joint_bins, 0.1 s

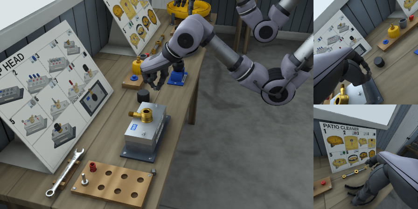R joints 25 -7 123 153 106 -139, 554 -177 1076, 28 18 -94, 62 -78 3, 96, tips 15 -12 123, 26 105 124, 5 106 125, -16 106 122, -40 102 103. L joints 20 2 107 6 -90 -4, 557 270 962, 0 0 -100, -99 10 0, 0, tips 14 -35 124, 21 -56 125, 5 -45 64, -12 -42 56, -27 -39 52. Torso joints 569. Base. Camera 339 1052 1474, 21 -78 -59, -97 -26 0

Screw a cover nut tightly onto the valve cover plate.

128 128 128 128 128 128 255 128 128 128 128 128 128 128 128 128 128 128 128 128 128 128 128 122 127 105 128 150 0 128 128 128 128 128 128 128 128 128 128 128 128 128 128 128 128 128 128 128
